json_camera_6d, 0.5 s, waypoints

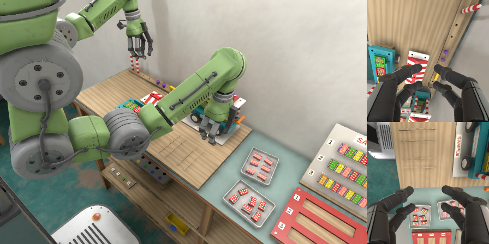R 103 37 782, -4 72 69, 65 -51 57, 51, tips 18 -33 147, 18 34 147, -18 33 147, -18 -33 147. L -174 -294 1043, 15 78 60, 45 -60 66, 20, tips 18 18 146, 18 -18 146, -18 -18 146, -18 18 147. Base. Camera 732, 4 -72 -69
{"right": {"position": [0.103, 0.037, 0.782], "rotation": [-0.762, -0.469, 0.446, 0.646, -0.508, 0.570], "gripper": 0.051, "thumb": [0.018, -0.033, 0.147], "index": [0.018, 0.034, 0.147], "middle": [-0.018, 0.033, 0.147], "ring": [-0.018, -0.033, 0.147]}, "left": {"position": [-0.174, -0.294, 1.043], "rotation": [-0.879, -0.174, 0.445, 0.453, -0.599, 0.661], "gripper": 0.020, "thumb": [0.018, 0.018, 0.146], "index": [0.018, -0.018, 0.146], "middle": [-0.018, -0.018, 0.146], "ring": [-0.018, 0.018, 0.147]}, "base": [0.000, 0.000, 0.000]}

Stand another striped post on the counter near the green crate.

{"right": {"position": [0.103, 0.036, 0.783], "rotation": [-0.762, -0.469, 0.446, 0.646, -0.508, 0.570], "gripper": 0.050, "thumb": [0.018, -0.033, 0.147], "index": [0.018, 0.034, 0.147], "middle": [-0.018, 0.033, 0.147], "ring": [-0.018, -0.033, 0.147]}, "left": {"position": [-0.222, -0.346, 1.199], "rotation": [-0.891, -0.159, 0.425, 0.426, -0.615, 0.664], "gripper": 0.020, "thumb": [0.018, 0.018, 0.147], "index": [0.018, -0.019, 0.147], "middle": [-0.018, -0.018, 0.146], "ring": [-0.018, 0.018, 0.147]}, "base": [0.000, 0.000, 0.000]}
